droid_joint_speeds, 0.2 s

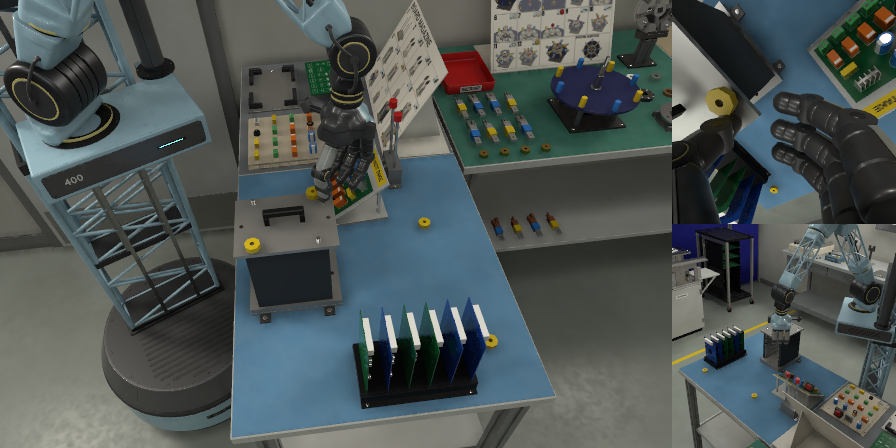R joints -42 27 11 116 -17 42 -47, 431 415 228, 4 -12 -99, -37 92 -13, 31, tips 0 -59 176, 30 -2 169, 0 -4 169, -30 -2 169. Torso joints 629. Base. Camera 1076 29 928, -58 33 -75, 53 85 -4

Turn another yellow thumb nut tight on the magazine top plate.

[0.02, -0.15, -0.02, 0.24, 0.00, -0.11, -0.01, 0.75, 0.000, -0.008, -0.003, 0.000, 0.000, 0.000, 0.000, 0.000, 0.000, 0.000, 0.000, 0.000, 0.000, 0.000, 0.000, 0.00]
